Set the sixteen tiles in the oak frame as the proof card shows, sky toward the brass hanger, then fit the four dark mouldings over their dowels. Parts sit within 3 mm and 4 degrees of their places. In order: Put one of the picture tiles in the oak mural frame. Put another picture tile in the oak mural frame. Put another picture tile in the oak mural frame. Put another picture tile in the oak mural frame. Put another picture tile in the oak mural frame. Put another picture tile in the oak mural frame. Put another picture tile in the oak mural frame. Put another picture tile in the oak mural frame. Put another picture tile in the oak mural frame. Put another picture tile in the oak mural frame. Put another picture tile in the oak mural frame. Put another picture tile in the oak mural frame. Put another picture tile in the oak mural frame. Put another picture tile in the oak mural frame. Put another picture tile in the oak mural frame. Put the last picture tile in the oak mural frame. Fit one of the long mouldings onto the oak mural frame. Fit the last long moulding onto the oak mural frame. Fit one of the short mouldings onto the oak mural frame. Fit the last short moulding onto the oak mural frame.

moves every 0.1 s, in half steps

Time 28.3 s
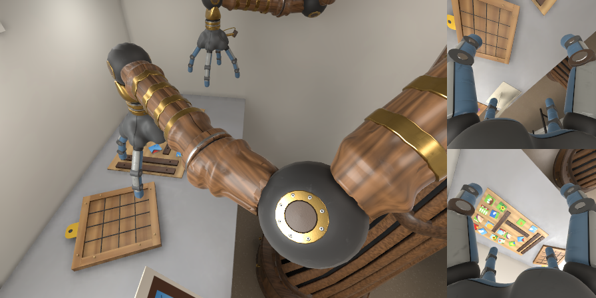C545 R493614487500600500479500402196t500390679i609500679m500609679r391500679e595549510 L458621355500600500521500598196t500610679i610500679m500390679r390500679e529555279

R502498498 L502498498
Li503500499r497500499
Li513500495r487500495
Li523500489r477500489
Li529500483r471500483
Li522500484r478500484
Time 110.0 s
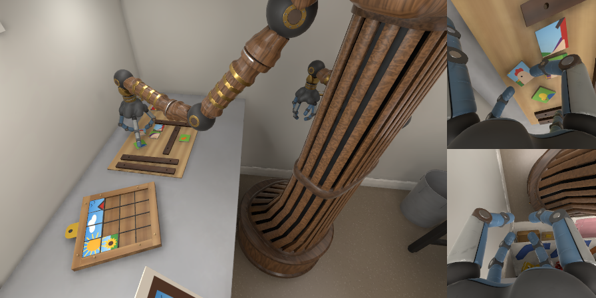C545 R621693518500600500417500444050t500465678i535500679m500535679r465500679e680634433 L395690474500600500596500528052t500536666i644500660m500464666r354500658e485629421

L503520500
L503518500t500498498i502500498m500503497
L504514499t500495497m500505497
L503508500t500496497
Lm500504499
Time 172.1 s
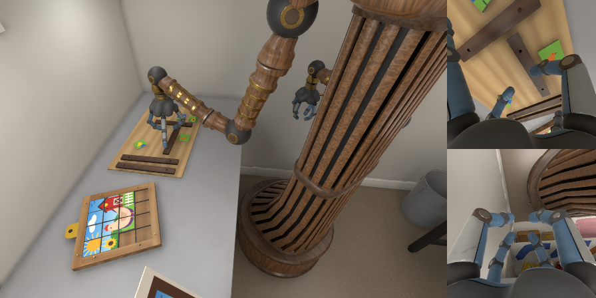C545 R621693518500600500417500444050t500465678i535500679m500535679r465500679e680634433 L436682472500600499599500512053t500536666i645500658m500464666r354500657e521646420

L533500631502508499500
L533506631502508499500
L534516626503508500500
L528522608503506500500
L521524583503504500500
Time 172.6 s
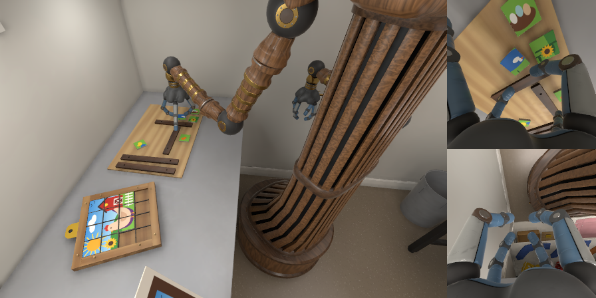C545 R621693518500600500417500444050t500465678i535500679m500535679r465500679e680634433 L444687505500600499600500505053t500536666i645500658m500464666r354500657e513642431

L514518550504504502500
L507508522
L502502506
L500500500
hold
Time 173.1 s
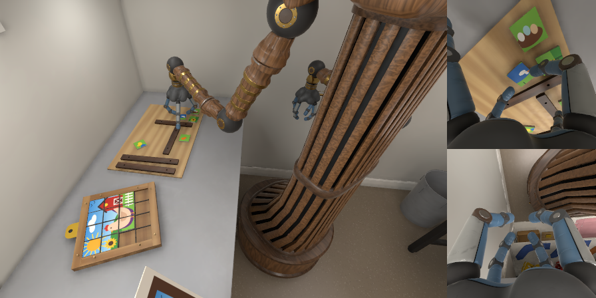C545 R622693518500600500417500444050t500465678i535500679m500535679r465500679e680634433 L445689510499600500600501504053t500536666i645500658m500464666r354500657e512641433

L499498498500500500500
L499500498
L500508497
L500518497
L499522498
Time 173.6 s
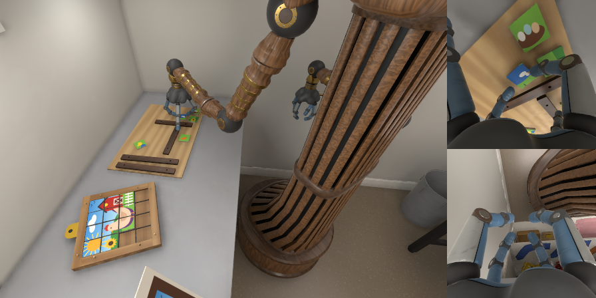C545 R622693518500600500417500444050t500465678i535500679m500535679r465500679e680634433 L445692510500600500600500504053t500536666i645500658m500464666r354500657e512641433

L502520499t500498498m500503497
L502516499t500495497m500505497
L502510499m500505498
Lm500504499
Lt500503502m500502499
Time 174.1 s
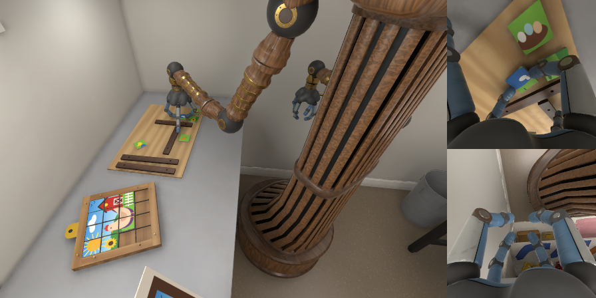C545 R622693518500600500417500444050t500465678i535500679m500535679r465500679e680634433 L445695510499600500600501504046t500533664i645500658m500467664r354500657e513642433

Lt500500501i496500504m500505497r505500504
Li494500505r507500506
Lt500497498i492500506m500504498r508500506
Li492500506r508500506
Lt500498499i492500506m500504499r508500506
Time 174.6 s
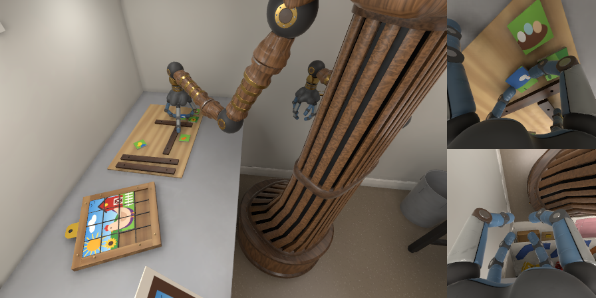C545 R622693518500600500417500444050t500465678i535500679m500535679r465500679e680634433 L445695510500600499600500504045t500533664i636500665m500468663r360500662e513641433

Lt500499499m500503499r507500505
L500500500502502499500i495500503r507500505e507500509
Li498500501e514500515
Li501500499m500502499e517502512
Li503500498r504499503e517502512
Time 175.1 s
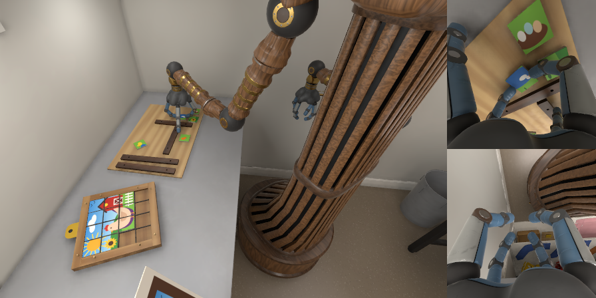C545 R622693518500600500417500444050t500465678i535500679m500535679r465500679e680634433 L445695510500600499600500504045t500533664i631500668m500469663r362501664e515641436

L503500500t500499500i503500498
Li503500498r503499503e517502512
Lr502499502
Li502500499e515502513
Le518500517
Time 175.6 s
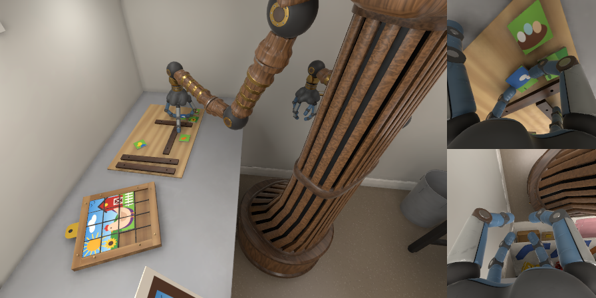C545 R622693518500600500417500444050t500465678i535500679m500535679r465500679e680634433 L445695510500600500600500504045t500533664i635500666m500469663r363501665e518642439

Le517500515
Le514500515
Le514500515
Le514498515
Le514498515
